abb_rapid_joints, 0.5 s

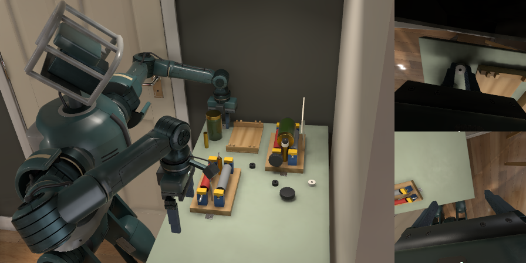R joints 133 51 -108 117 -60 93 -118, 363 -201 270, 0 -1 -100, 0 -100 1, 110. L joints 109 102 -122 96 84 -77 81, 297 577 14, 0 0 -100, 100 -9 0, 22. Torso joints 381. Base. Camera 635 -919 957, -25 81 -53, 97 23 -9
T_ROB_R: MoveAbsJ [132.7,50.6,-108.3,116.8,-59.9,92.9,-117.5], vmax, fine, tool0;
T_ROB_R: g_MoveTo 110.0;
T_ROB_L: MoveAbsJ [108.6,101.9,-121.7,96.1,84.5,-77.2,81.0], vmax, fine, tool0;
T_ROB_L: g_MoveTo 21.6;
Set_torso [381.1];
Set_base [0.0,0.0,0.0];

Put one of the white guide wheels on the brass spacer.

T_ROB_L: MoveAbsJ [109.7,103.5,-113.2,98.3,84.8,-87.0,80.9], vmax, fine, tool0;
T_ROB_L: g_MoveTo 0.1;
Set_base [-0.1,0.1,0.0];
